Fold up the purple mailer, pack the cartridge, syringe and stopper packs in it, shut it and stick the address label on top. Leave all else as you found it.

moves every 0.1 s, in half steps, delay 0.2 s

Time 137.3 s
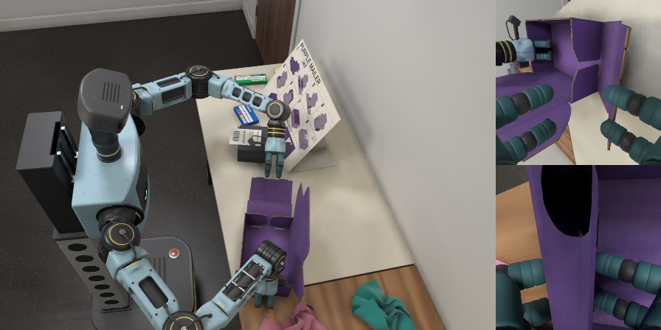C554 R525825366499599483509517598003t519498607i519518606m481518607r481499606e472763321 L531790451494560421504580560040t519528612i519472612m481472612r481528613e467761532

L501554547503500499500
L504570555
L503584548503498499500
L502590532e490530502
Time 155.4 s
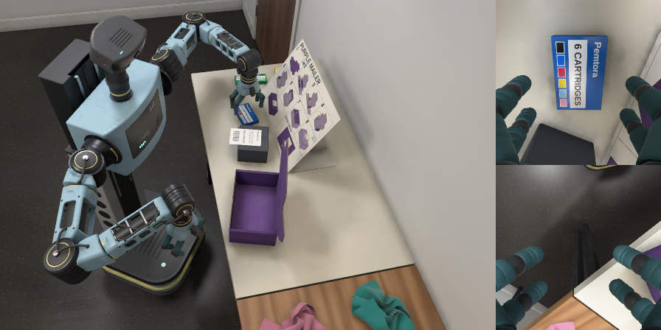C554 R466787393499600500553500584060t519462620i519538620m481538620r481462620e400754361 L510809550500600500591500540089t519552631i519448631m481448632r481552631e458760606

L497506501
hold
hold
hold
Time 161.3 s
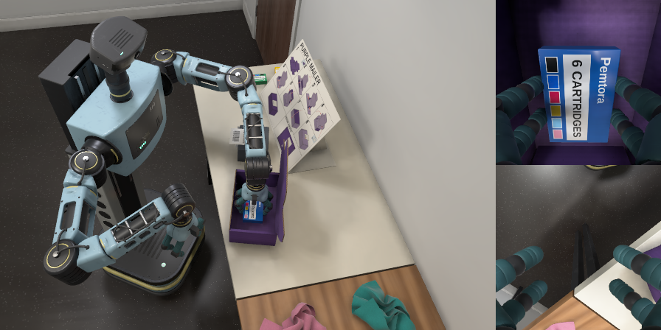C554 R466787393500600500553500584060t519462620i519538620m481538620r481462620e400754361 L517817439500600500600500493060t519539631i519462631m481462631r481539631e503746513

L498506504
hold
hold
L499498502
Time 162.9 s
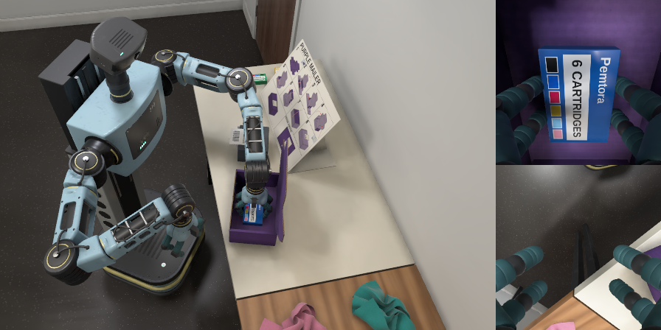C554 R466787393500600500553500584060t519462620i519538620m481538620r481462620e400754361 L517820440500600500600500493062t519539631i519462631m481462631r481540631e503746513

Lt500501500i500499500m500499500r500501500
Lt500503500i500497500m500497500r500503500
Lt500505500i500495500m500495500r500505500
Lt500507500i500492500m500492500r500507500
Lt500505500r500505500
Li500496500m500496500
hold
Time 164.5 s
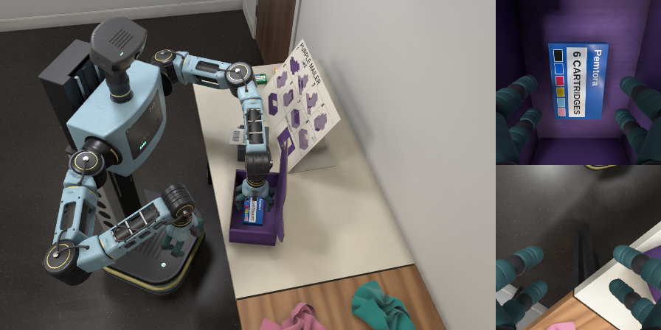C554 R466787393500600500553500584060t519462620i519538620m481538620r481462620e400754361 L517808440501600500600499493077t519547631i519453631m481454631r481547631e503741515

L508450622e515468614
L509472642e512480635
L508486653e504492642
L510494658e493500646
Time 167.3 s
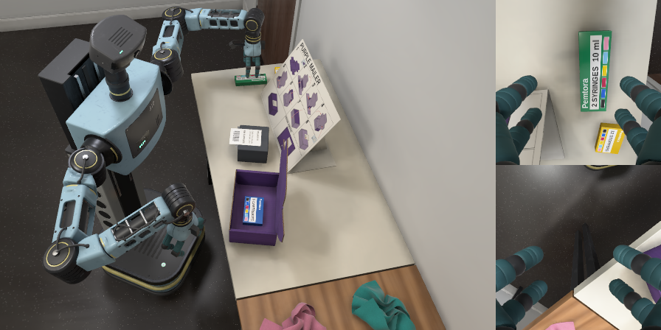C554 R466787393499600500553500584060t519462620i519538620m481538620r481462620e400754361 L515801598499600499488501599077t519547631i519453631m481454631r481547631e440757608

L498542508
hold
hold
hold
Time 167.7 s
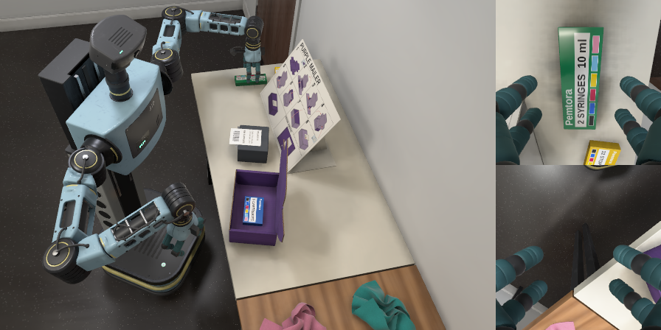C554 R466787393500600500553500584060t519462620i519538620m481538620r481462620e400754361 L515812602500600499486501599077t519547631i519453631m481454631r481547631e439757608

L497500501
hold
hold
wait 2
L497498496
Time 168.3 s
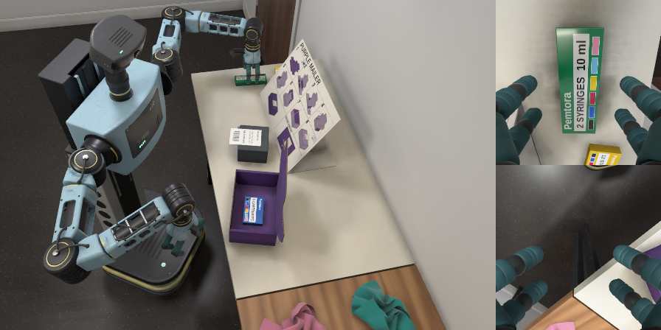C554 R466787393499600500553500584060t519462620i519538620m481538620r481462620e400754361 L515813602500600500486500599077t519547631i519453631m481454631r481547631e439757608

hold
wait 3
L499500493
L500500487
L501500480
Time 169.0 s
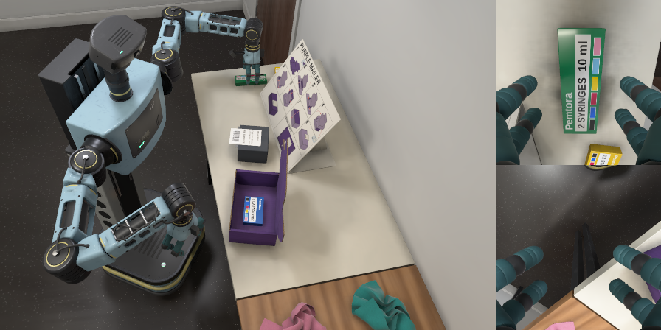C554 R466787393499600500553500584060t519462620i519538620m481538620r481462620e400754361 L515813602500600500486500599077t519547631i519453631m481454631r481547631e439757608

L501500480e504506500
hold
hold
hold
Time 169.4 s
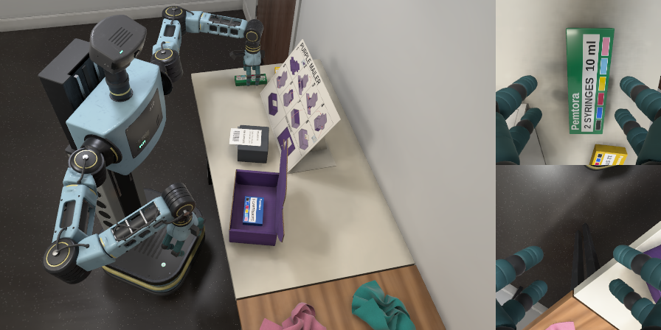C554 R466787393499600500553500584060t519462620i519538620m481538620r481462620e400754361 L515813599500600500486500599077t519547631i519453631m481454631r481547631e439757608

L498498499501498498500
hold
hold
L498500499500500500500
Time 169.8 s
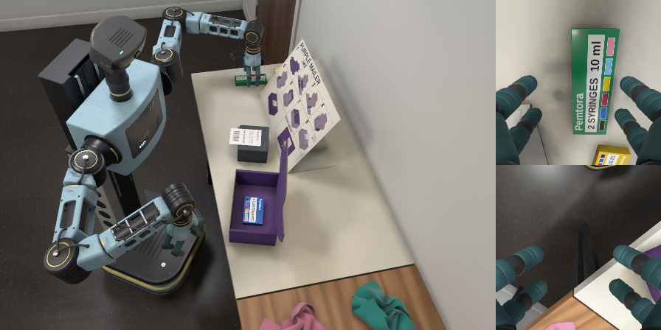C554 R466787393500600500553500584060t519462620i519538620m481538620r481462620e400754361 L515813598500600500486500599077t519547631i519453631m481454631r481547631e439757608

Lt500495500i500505500m500504500r500495500
hold
Lt500495500i500505500m500504500r500495500
Lt500495500i500505500m500504500r500495500
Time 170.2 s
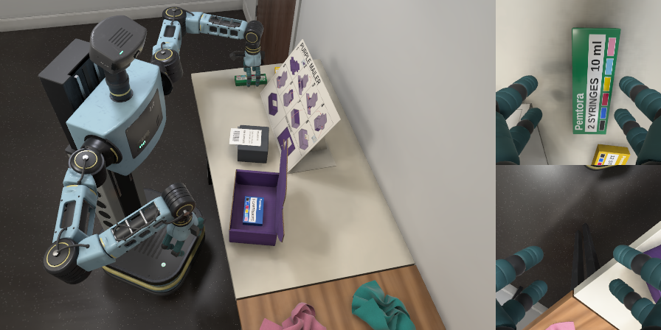C554 R466787393499600500553500584060t519462620i519538620m481538620r481462620e400754361 L515813598500600500486500599074t519545631i519455631m481455631r481545631e439757608

Lt500495500i500505500m500504500r500495500
Lt500495500i500505500m500504500r500495500
Lt500495500i500505500m500505500r500495500
Lt500495500i500505500r500495500
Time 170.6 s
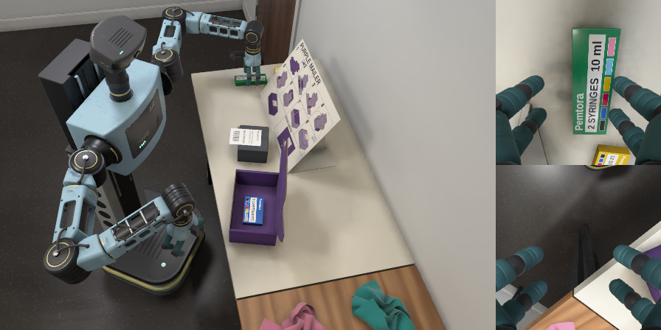C554 R466787393499600500553500584060t519462620i519538620m481538620r481462620e400754361 L515813598500600500486500599062t519539631i519461631m481459631r481539631e439757608

Lt500495500i500505500m500505500r500495500
Lt500495500i500505500m500505500r500495500
Lt500495500i500505500m500505500r500495500
Lt500495500i500505500m500505500r500495500
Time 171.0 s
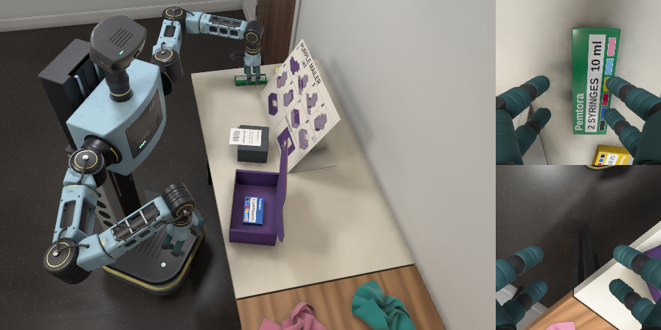C554 R466787393499600500553500584060t519462620i519538620m481538620r481462620e400754361 L515813598500600500486500599051t519533631i519466631m481464631r481534631e439757608

Lt500495500i500505500m500505500r500495500
Lt500495500i500505500m500505500r500495500
Lt500495500i500505500m500506500r500495500
Lt500495500i500505500m500506500r500495500
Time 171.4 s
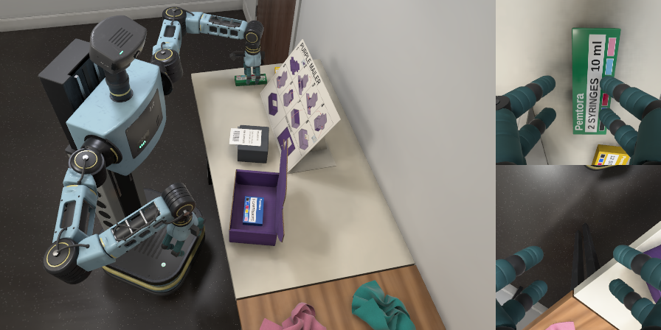C554 R466787393499600500553500584060t519462620i519538620m481538620r481462620e400754361 L515813598500600500486500599038t519526631i519472631m481470631r481528631e439757608

Lt500495500i500505500m500506500r500495500
Lt500495500i500505500m500506500r500495500
Lt500495500i500505500m500506500r500495500
Lt500495500i500505500m500506500r500495500
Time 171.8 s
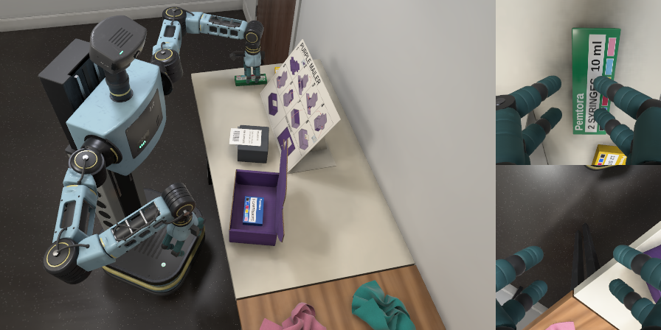C554 R466787393499600500553500584060t519462620i519538620m481538620r481462620e400754361 L515813598500600500486500599027t519520631i519477631m481477631r481523631e439757608

Lt500495500i500505500m500506500r500495500
Lt500495500i500505500m500506500r500495500
Lt500495500i500505500m500506500r500495500
Lt500495500i500505500m500506500r500495500
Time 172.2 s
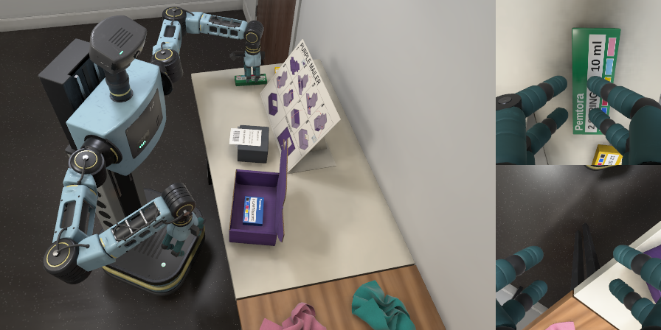C554 R466787393499600500553500584060t519462620i519538620m481538620r481462620e400754361 L515813598500600500486500599017t519515631i519482631m481482631r481518631e439757608

Lt500495500i500505500m500506500r500495500
Lt500495500i500505500m500506500r500495500
Lt500495500i500505500m500506500r500495500
Lt500496500i500505500m500506500r500495500
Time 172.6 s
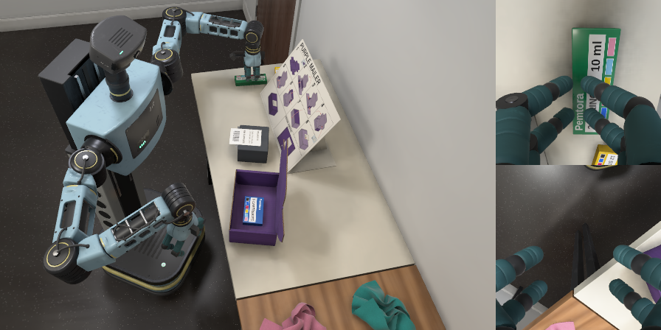C554 R466787393499600500553500584060t519462620i519538620m481538620r481462620e400754361 L515813598500600500486500599005t519509631i519488631m481489632r481512631e439757608

Li500505500r500495500
Li500502499m500503499r500498499
Lt500494498i500508497m500509496r500492497
L497500501t500495498i500506497m500507497r500494497
hold
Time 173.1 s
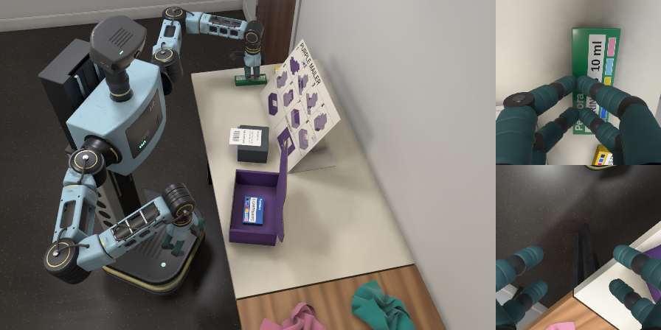C554 R466787393499600500553500584060t519462620i519538620m481538620r481462620e400754361 L515813598500600500486500599000t519504631i519492631m481495631r481508631e439757608

hold
L498500499
Lt500497499r500495498
L498500499m500505498
Li500505498
L498500499t500497498m500505497r500496498
L498502499
L498512499
L497524501t500498499
L497532501m500504498
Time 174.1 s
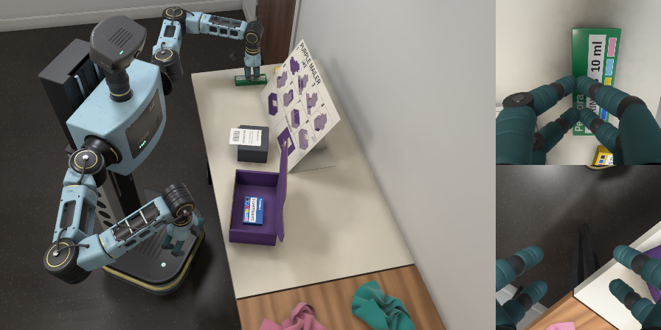C554 R466787393499600500553500584060t519462620i519538620m481538620r481462620e400754361 L515814598500600500486500599000t519504631i519492631m481495631r481508631e439757608

L497532501
L497530501t500496498i500508496m500508497r500493497
L497530501499500502500t500490495i500516491m500516492r500484492
Lt500486493i500522487m500522488r500478488
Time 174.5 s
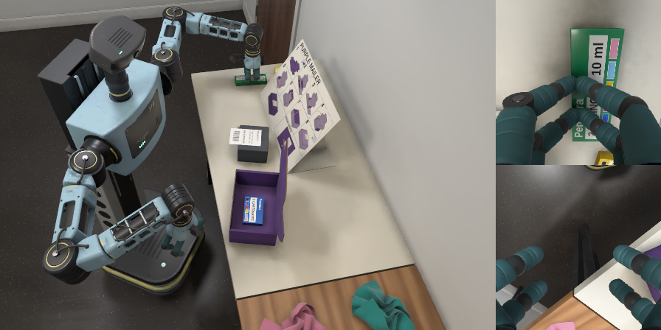C554 R465787393500600500553500584060t519462620i519538620m481538620r481462620e400754361 L515817598501600500486500599000t519504630i519492631m481495631r481507631e440757608

hold
hold
Lt500486494i500522488
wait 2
L499522502t500491496i500517491m500517491r500483492
L499516502t500509502i500498499m500496500r500503500
L499502502499498502500t500527503i500474501m500471502r500526502
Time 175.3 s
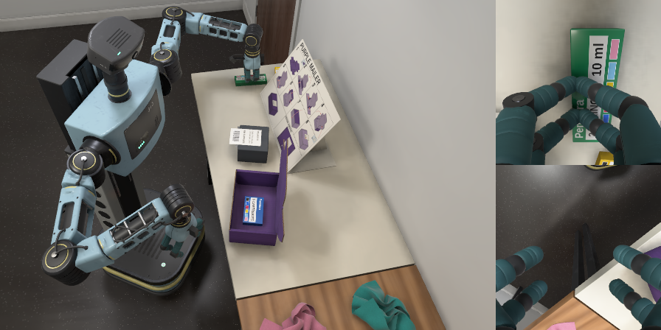C554 R465787392500600500553500584060t519462620i519538620m481538620r481462620e400754361 L515817598501600501486499599000t519503629i519493630m481496630r481506630e440757608

L499488502t500533502i500466500m500462501r500535501
L498476504t500535501m500465501r500536501
L498468504t500531497m500481499r500525499
L496468505t500514498r500509499e496504500
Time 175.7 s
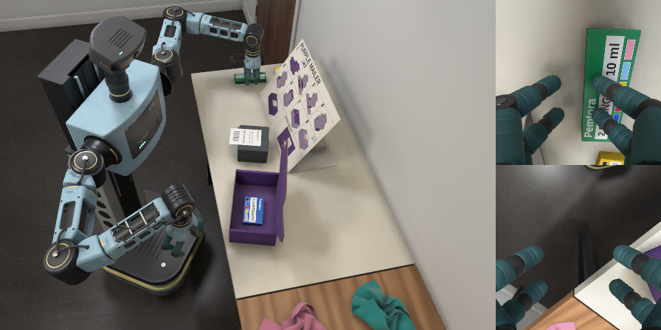C554 R466787393499600500554500584060t519462620i519538620m481538620r481462620e400754361 L515816598500600501485499599042t519528632i519470632m481471632r481529632e440757608

L496476505t500502500i500497500r500501500
L496486507t500495501
L497494510
L497496510t500498501
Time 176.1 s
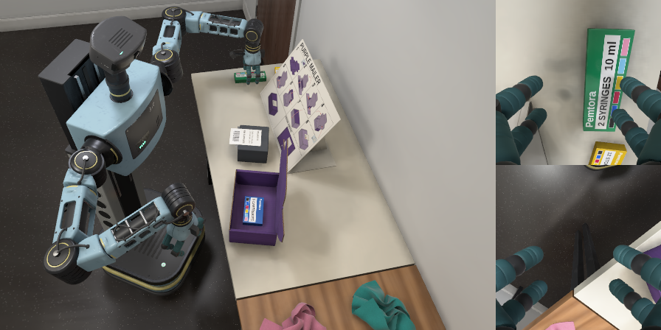C554 R466787393500600500553500585060t519462620i519538620m481538620r481462620e400754361 L515812599500600500485500599071t519545630i519459631m481459631r481543631e439757608

L497498510
L496498509
L496502507
L497504505
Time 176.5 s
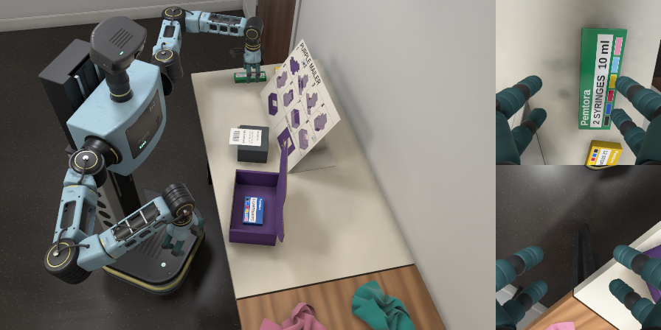C554 R466787393500600500553500585060t519462620i519538620m481538620r481462620e400754361 L515811601500600500485500599068t519542631i519458631m481459631r481542631e439757608

L498508504
L497508501
L498510499
L498508499
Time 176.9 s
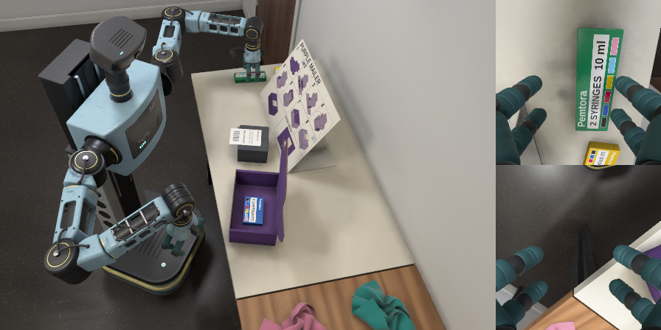C554 R466787393499600500553500584060t519462620i519538620m481538620r481462620e400754361 L515812602500600500485500599068t519542631i519458631m481459631r481542631e439757608

hold
hold
hold
L497500505
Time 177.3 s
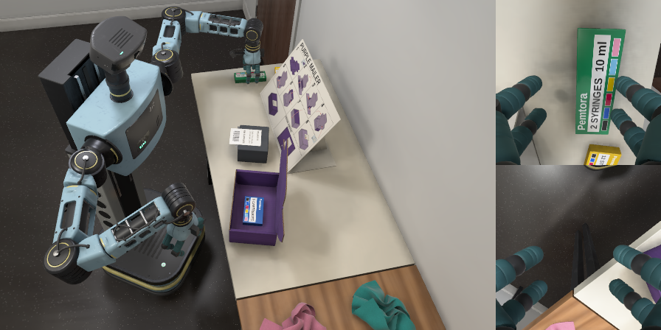C554 R466787393499600500553500584060t519462620i519538620m481538620r481462620e400754361 L515813602500600500485500599068t519542631i519458631m481459631r481542631e439757608

L497500512500502500500
L498500519
L498500521
L498500521500502500500
L498502519
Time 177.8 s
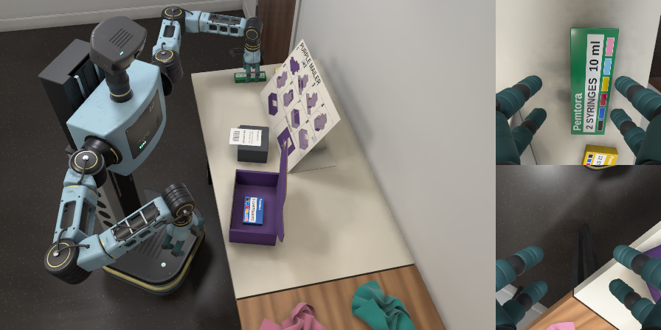C554 R466787393499600500553500584060t519462620i519538620m481538620r481462620e400754361 L515813604500600500486500599068t519542631i519458631m481459631r481542631e438757608

hold
L497500505
hold
hold
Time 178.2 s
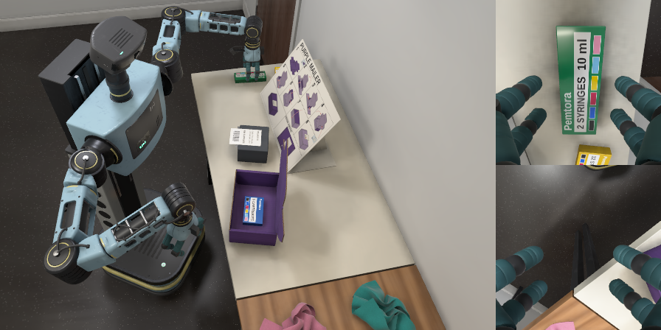C554 R466787393499600500553500584060t519462620i519538620m481538620r481462620e400754361 L515814607500600500487500599068t519542631i519458631m481459631r481542631e438757608

hold
L498508499t500495500i500505500m500505500r500495500
L498518499
L498528499i500505500m500505500r500495500
L498530499499500497500t500495500i500505500m500505500r500495500
L497526501t500495500i500505500m500505500r500495500
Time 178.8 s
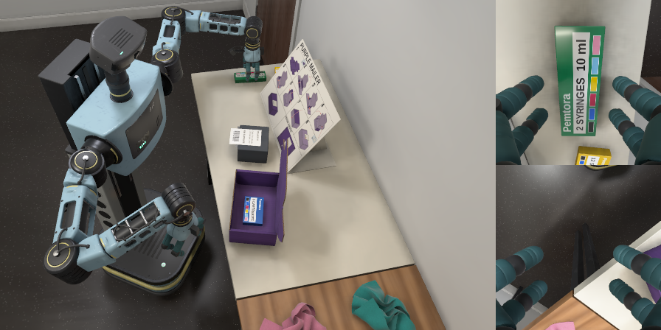C554 R466787393500600500553500584060t519462620i519538620m481538620r481462620e400754361 L515815607499600500487500599062t519539631i519461631m481461631r481539631e438757608

L497518501t500495500i500505500m500505500r500495500
L497510501t500495500i500505500m500505500r500495500e498508499
Lt500495500i500505500m500505500r500495500
Lt500495500i500505500m500505500r500495500
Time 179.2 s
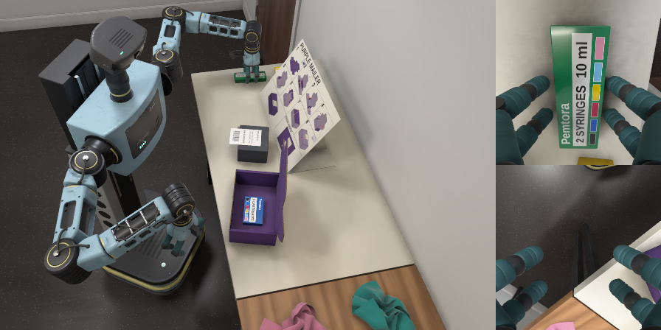C554 R466787393499600500553500584060t519462620i519538620m481538620r481462620e400754361 L515820607500600500487500599051t519533631i519466631m481467631r481534631e438757608

Lt500495500i500505500m500505500r500495500
Lt500499500i500501500m500501500r500499500
Lt500494498i500509498m500509498r500491498
Lt500488496i500518495m500518495r500482495
Lt500484495i500525493m500525493r500476493
